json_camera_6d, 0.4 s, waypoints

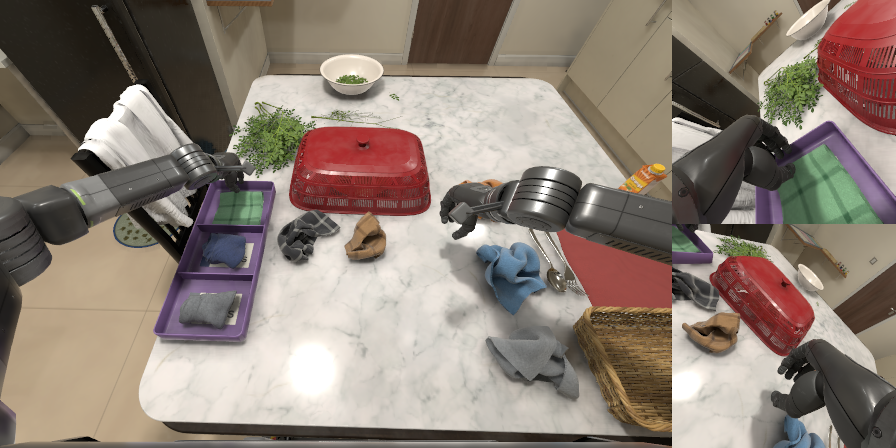R 242 4 613, 0 60 80, -21 -78 58, 26, tips 15 27 124, 21 68 125, 4 68 125, -13 68 122, -28 70 110. L -269 -108 806, 0 49 87, 0 87 -49, 14, tips 15 -32 124, 21 -62 125, 4 -61 125, -12 -62 122, -28 -64 109. Base. Head 0 52. Camera 640, 0 -60 -80
{"right": {"position": [0.242, 0.004, 0.613], "rotation": [-0.978, 0.168, -0.126, -0.210, -0.785, 0.584], "gripper": 0.026, "thumb": [0.015, 0.027, 0.124], "index": [0.021, 0.068, 0.125], "middle": [0.004, 0.068, 0.125], "ring": [-0.013, 0.068, 0.122], "little": [-0.028, 0.070, 0.110]}, "left": {"position": [-0.269, -0.108, 0.806], "rotation": [1.000, 0.000, 0.001, 0.000, 0.871, -0.492], "gripper": 0.014, "thumb": [0.015, -0.032, 0.124], "index": [0.021, -0.062, 0.125], "middle": [0.004, -0.061, 0.125], "ring": [-0.012, -0.062, 0.122], "little": [-0.028, -0.064, 0.109]}, "base": [0.000, 0.000, 0.000], "head": [0.001, 0.906]}

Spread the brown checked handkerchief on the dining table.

{"right": {"position": [0.242, 0.004, 0.613], "rotation": [-0.978, 0.168, -0.126, -0.210, -0.784, 0.584], "gripper": 0.026, "thumb": [0.015, 0.027, 0.124], "index": [0.021, 0.068, 0.125], "middle": [0.004, 0.068, 0.125], "ring": [-0.013, 0.068, 0.122], "little": [-0.028, 0.070, 0.110]}, "left": {"position": [-0.268, -0.122, 0.779], "rotation": [1.000, -0.001, 0.000, 0.001, 0.846, -0.533], "gripper": 0.014, "thumb": [0.015, -0.032, 0.124], "index": [0.021, -0.062, 0.125], "middle": [0.004, -0.062, 0.125], "ring": [-0.012, -0.062, 0.122], "little": [-0.027, -0.064, 0.109]}, "base": [0.000, 0.000, 0.000], "head": [-0.001, 0.904]}
